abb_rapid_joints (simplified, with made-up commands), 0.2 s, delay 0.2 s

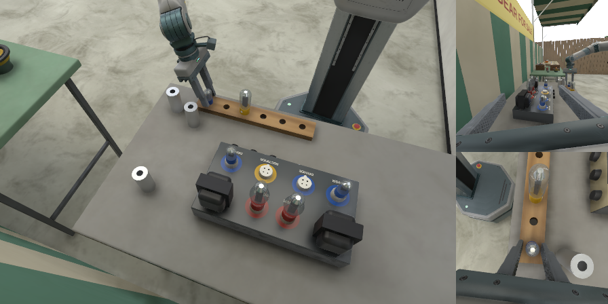R joints 93 70 -113 107 -80 62 119, 514 -389 42, -2 29 -96, 100 5 0, 43. L joints 31 39 4 82 116 -83 125, 660 339 254, 32 -94 -7, -94 -33 11, 128. Torso joints 653. Base. Camera 1045 -39 701, -47 -25 -85, -44 90 -2
T_ROB_R: MoveAbsJ [93.4,70.0,-113.1,107.4,-79.7,61.7,119.0], v10, fine, tool0;
T_ROB_R: g_MoveTo 42.7;
T_ROB_L: MoveAbsJ [31.3,39.4,4.2,81.9,116.5,-83.4,124.6], v10, fine, tool0;
T_ROB_L: g_MoveTo 128.0;
Set_torso [653.5];
Set_base [0.0,0.0,0.0];

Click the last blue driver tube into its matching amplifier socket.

T_ROB_R: MoveAbsJ [93.3,70.0,-113.1,107.4,-79.8,61.5,119.4], v10, fine, tool0;
T_ROB_R: g_MoveTo 2.7;
